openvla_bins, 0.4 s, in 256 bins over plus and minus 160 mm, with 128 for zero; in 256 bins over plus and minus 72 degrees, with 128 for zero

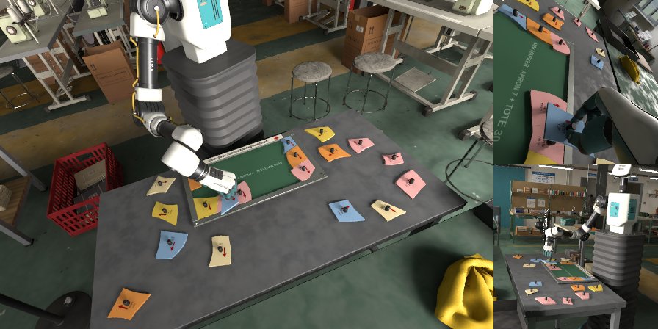R -62 99 841, 12 69 71, 99 -7 -10, 1, tips 15 36 124, 16 59 125, 7 44 67, -10 40 59, -21 40 54. Base. Camera 737, -13 -68 -72

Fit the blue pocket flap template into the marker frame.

88 79 181 128 130 129 0 128 128 128 128 128 128 128 128 128 127 129 127 128 129 127 128 128 128
